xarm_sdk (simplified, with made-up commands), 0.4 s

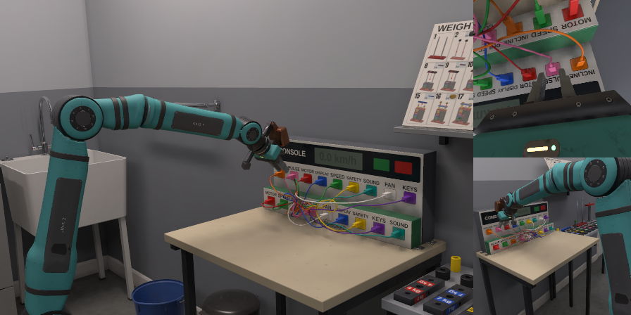R 890 140 172, 69 20 -69, -28 96 0, 27. Camera 67 -1405 531, 38 91 -18, 92 -39 -4
arm.set_servo_cartesian([889.6, 140.4, 171.8, 179.9, 46.2, -163.9])
arm.set_gripper_position(206)

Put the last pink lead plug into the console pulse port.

arm.set_servo_cartesian([807.0, 116.6, 203.1, 179.9, 45.7, -163.9])
